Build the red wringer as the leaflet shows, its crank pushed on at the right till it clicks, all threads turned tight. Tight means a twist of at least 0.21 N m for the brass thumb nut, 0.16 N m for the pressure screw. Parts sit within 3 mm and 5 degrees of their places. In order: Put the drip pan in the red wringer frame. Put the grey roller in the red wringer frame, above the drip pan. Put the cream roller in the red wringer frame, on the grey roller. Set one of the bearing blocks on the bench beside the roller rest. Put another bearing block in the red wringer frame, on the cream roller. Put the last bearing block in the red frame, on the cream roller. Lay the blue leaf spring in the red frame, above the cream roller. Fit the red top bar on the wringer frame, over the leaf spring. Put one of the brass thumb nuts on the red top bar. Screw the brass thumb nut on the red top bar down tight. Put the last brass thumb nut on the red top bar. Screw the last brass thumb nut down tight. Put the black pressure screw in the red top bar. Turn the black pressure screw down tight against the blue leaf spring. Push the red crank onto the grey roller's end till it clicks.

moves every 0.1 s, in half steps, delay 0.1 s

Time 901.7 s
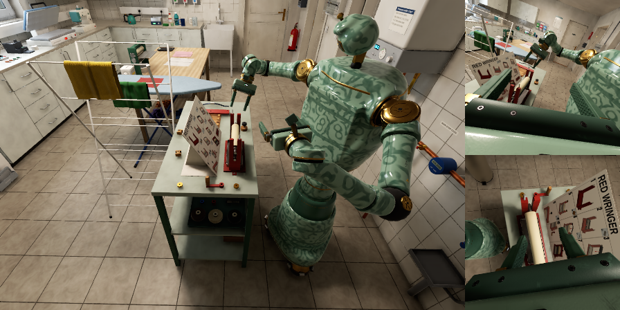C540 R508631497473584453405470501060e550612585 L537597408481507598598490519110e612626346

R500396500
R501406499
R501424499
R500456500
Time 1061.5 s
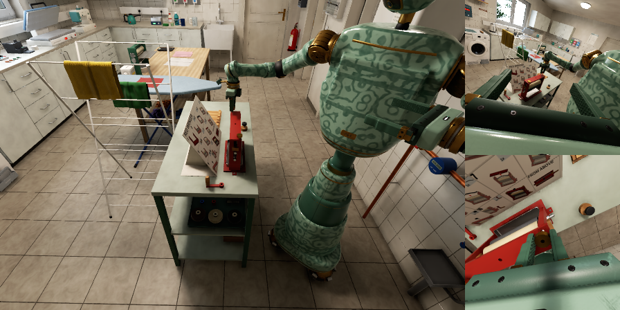C540 R500651528499600500528500596027e566604557 L587562366442507581581490558110e679590343

R499496501
R501482501
R506468500
R510472498
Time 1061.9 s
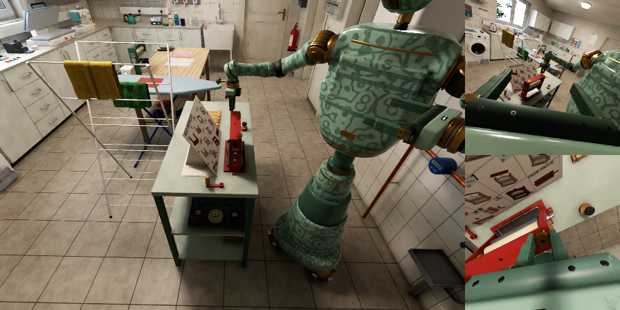C540 R500650528499600499528501596027e566603558 L586562366442507581581490558110e679590343

R511484497
R507494498
hold
hold
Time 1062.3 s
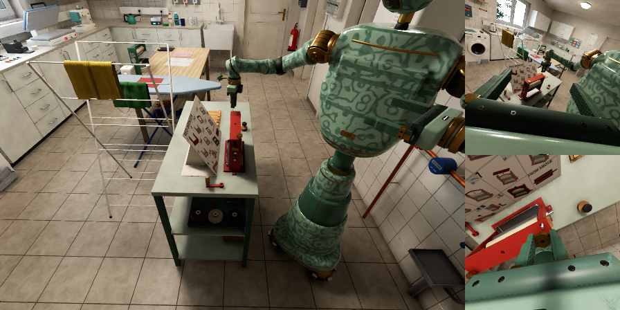C540 R502646528499600500528501596027e567601560 L586562366442507581581490558110e679590343

hold
R496506502
R490512504e496512490
R489518503e498518487
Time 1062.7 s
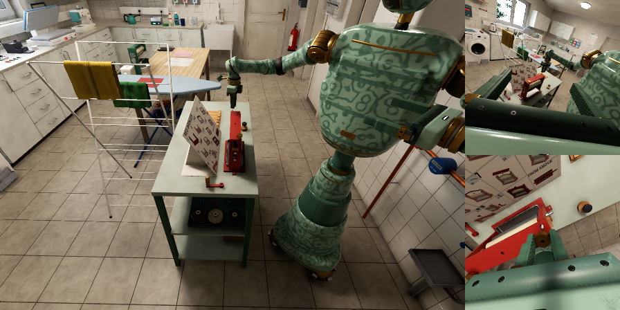C540 R501646528500600500528501596027e566601560 L586562366442507581581490558110e679590343

R492524503
R497522500
R500520500
R501516501
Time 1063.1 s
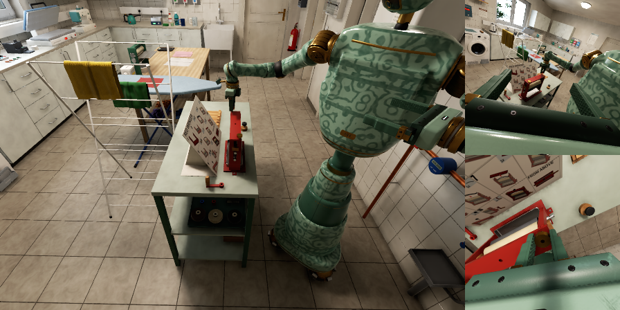C540 R500651528499600500528501596027e566604557 L586562366442507581581490558110e679590343

R501518501
hold
R503518500
hold
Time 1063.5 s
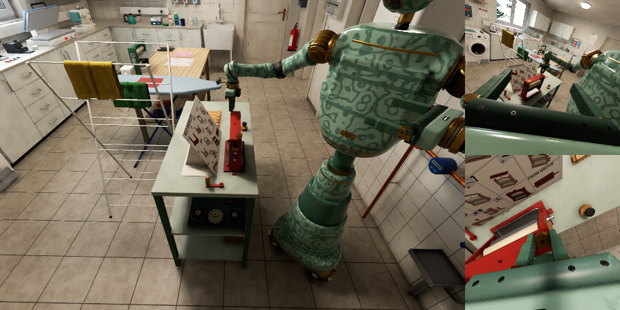C540 R499651529499600500528500596027e566605557 L586562366442507581581490558110e679590343

hold
R503506500
R503496500
R506482500500500500500
R508468500
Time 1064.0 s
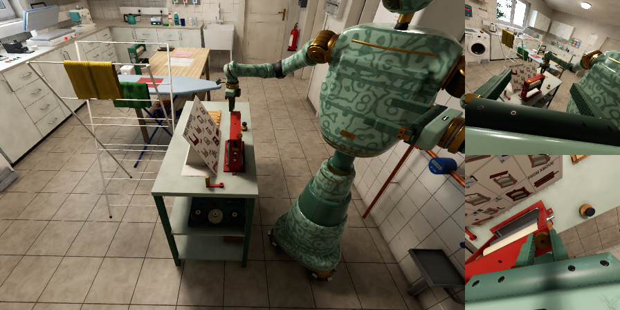C540 R499651528499600500528501596027e566604557 L586562366442507581581490558110e679590343

R513470498
R511482497
R507494498
hold
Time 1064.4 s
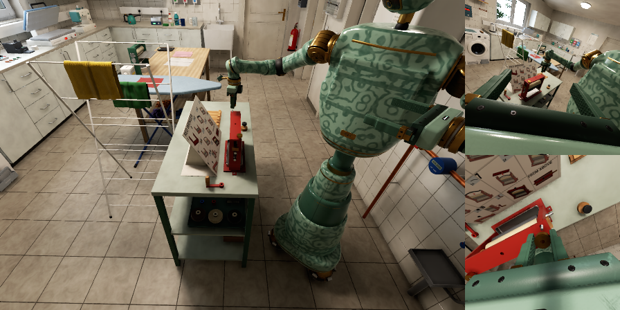C540 R502646528499600500528500596027e567601559 L586562366442507581581490558110e679590343

hold
R500498500
hold
R497500500502500504500
R493504502502500507500
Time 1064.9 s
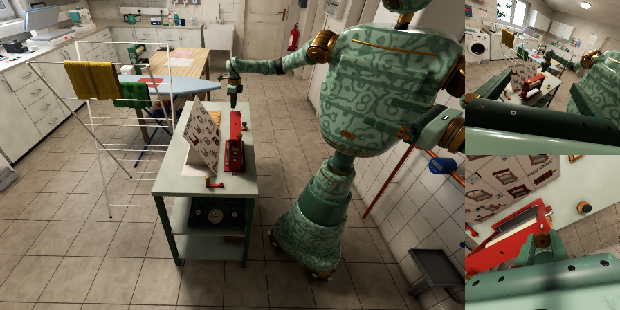C540 R502646528499600500528500596027e567601560 L586562366442507581581490558110e679590343

R490510502502500510500
R490516502503500511500
R493520502e512528484
R497522500
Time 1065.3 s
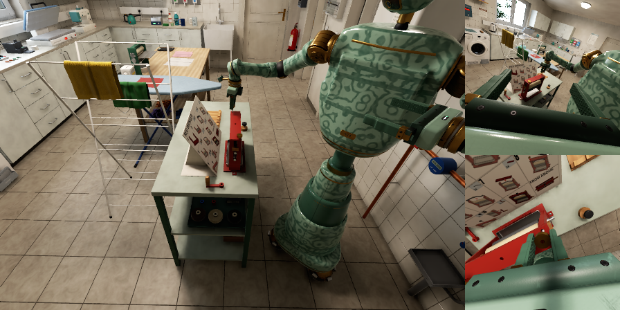C540 R500649528492600502528500596027e569605558 L586562366442507581581490558110e679590343

R500522500
R500518500
R501516501
R501520501
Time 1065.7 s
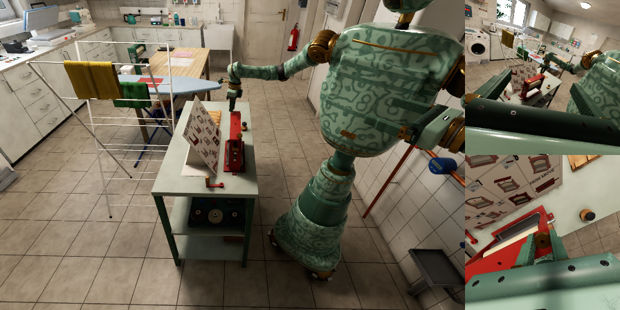C540 R499651528491600503528500596027e570608556 L587562366442507581581490558110e679590343

hold
hold
hold
R503506500
